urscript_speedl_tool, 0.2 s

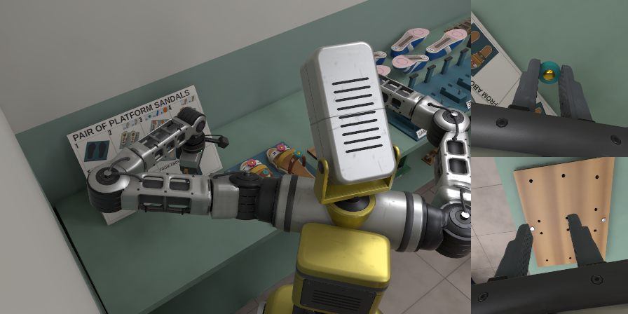R 329 905 1034, 0 100 0, -64 0 77, 40. L -144 909 854, -6 100 1, -16 0 -99, 22. Base. Camera 1060, -2 70 72, 100 3 0

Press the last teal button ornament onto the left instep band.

speedl(in_tool([0.000, 0.000, 0.000, 0.00, 0.00, 0.00]), a=5) # right
rq_move(162) # right
speedl(in_tool([0.254, -0.124, -0.014, 0.02, -0.01, 0.55]), a=5) # left
rq_move(255) # left
set_base([0.000, 0.000, 0.00])
